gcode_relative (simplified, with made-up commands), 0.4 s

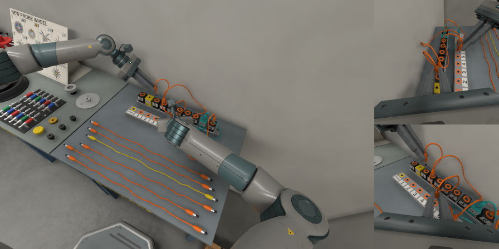R 689 -25 102, 64 43 -64, 56 -83 0, 13. L 779 124 135, 18 -69 -70, -97 -26 0, 13. Base. Camera 263 -250 682, 58 20 -79, 42 -90 8

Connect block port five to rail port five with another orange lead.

T1 G91 G1 X0.2 Y-0.4 Z-16.4 A0.0 B0.0 C0.0 S0.3
T2 G91 G1 X0.0 Y0.1 Z-15.3 A-0.2 B0.1 C0.1 S0.0
